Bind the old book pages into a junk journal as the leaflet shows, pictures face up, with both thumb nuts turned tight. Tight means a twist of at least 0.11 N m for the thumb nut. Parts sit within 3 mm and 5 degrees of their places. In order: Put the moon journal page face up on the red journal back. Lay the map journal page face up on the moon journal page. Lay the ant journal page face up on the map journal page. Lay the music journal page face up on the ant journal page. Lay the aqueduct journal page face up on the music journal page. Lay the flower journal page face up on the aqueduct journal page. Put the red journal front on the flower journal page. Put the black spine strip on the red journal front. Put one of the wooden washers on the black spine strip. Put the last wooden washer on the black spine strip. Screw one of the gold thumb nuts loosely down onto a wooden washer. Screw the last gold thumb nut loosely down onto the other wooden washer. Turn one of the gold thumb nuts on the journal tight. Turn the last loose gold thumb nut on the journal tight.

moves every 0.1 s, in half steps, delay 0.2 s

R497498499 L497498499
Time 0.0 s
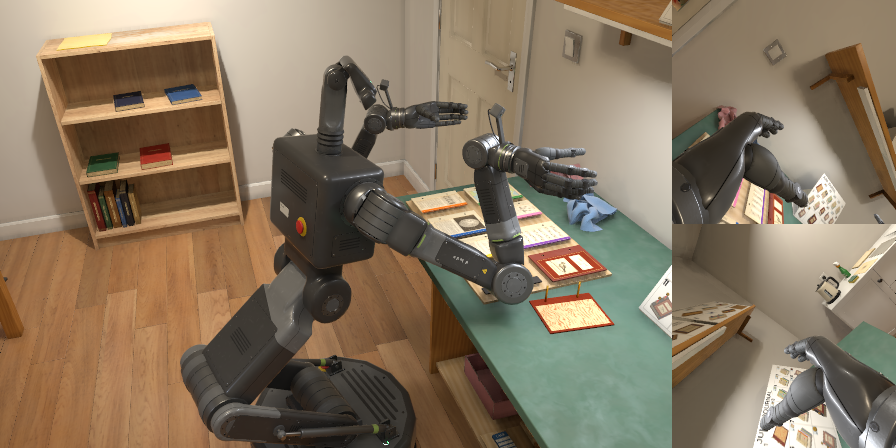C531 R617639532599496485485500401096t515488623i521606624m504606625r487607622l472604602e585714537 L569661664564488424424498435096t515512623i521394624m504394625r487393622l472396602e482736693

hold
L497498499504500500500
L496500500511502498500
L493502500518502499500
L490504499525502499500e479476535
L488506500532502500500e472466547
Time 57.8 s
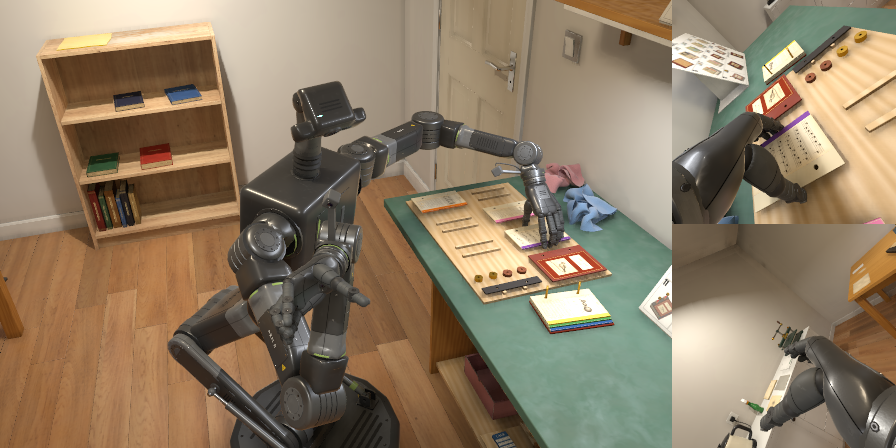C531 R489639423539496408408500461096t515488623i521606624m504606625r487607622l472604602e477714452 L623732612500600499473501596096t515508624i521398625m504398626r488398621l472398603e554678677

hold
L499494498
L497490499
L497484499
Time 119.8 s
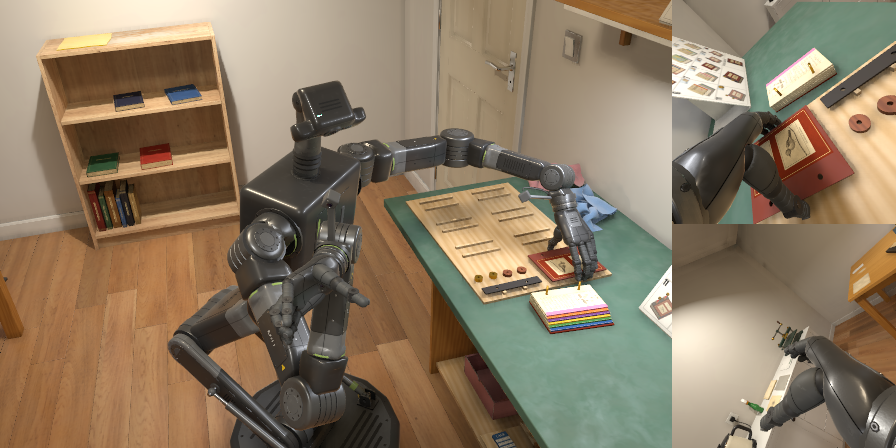C531 R488639423539496408408500461096t515488623i521606624m504606625r487607622l472604602e477714452 L633733577500600500473500596096t515523617i521387619m504388622r487388619l472395602e572683654

Lm500501500l500499500
Lm501500500
hold
L497498499
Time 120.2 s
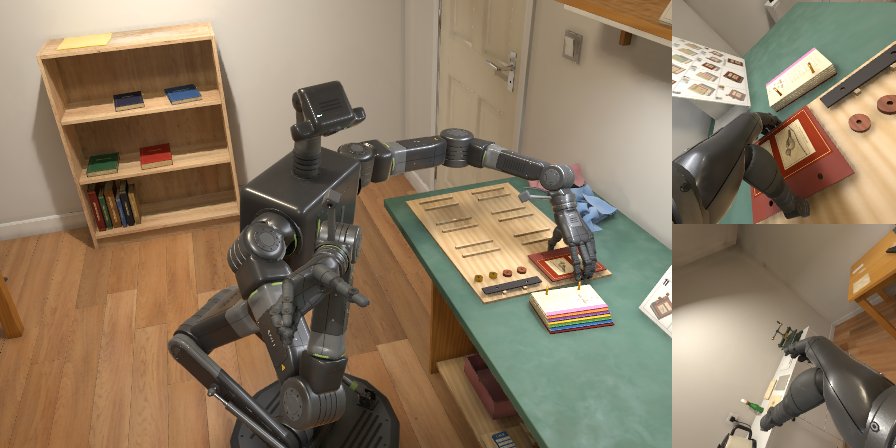C531 R488639423539496408408500461096t515488623i521606624m504606625r487607622l472604602e477714452 L633733578500600500473500596096t515521618i522387621m504387621r488388619l472396602e572683654

L497496499
hold
hold
hold
L498496501
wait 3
L498494501
L498492501
L497482499
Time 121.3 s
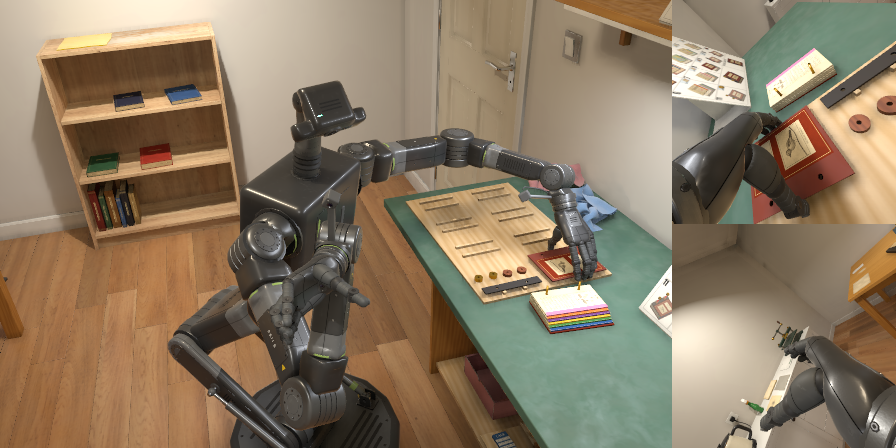C531 R488639423539496408408500461096t515488623i521606624m504606625r487607622l472604602e477714452 L633733578500600500473500596096t515521618i522388621m505387621r488388619l472396602e572683654

L497474499e502486499
L497478499
L498488501
hold
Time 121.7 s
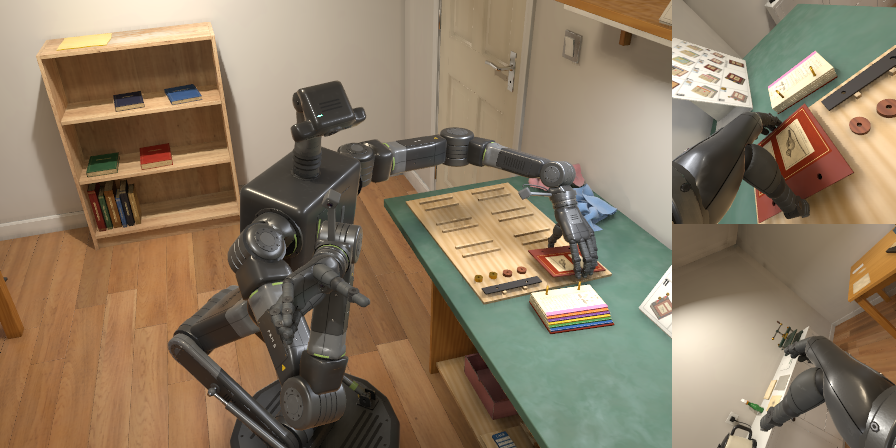C531 R489639423539496408408500461096t515488623i521606624m504606625r487607622l472604602e477714452 L633730578500600500473500596096t515521618i522388621m505387621r488388619l472396602e572681654

L500496500
hold
hold
hold
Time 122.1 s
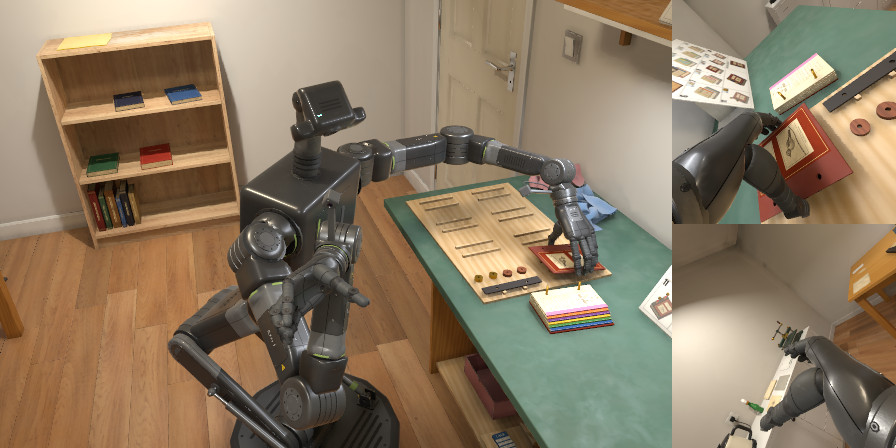C531 R488639423539496408408500461096t515488623i521606624m504606625r487607622l472604602e477714452 L633729578500600500473500596096t515521618i522388621m505387621r488388619l472396602e572681654

L497504499
L497512499
L497516499
L498516501t497499501i499502501
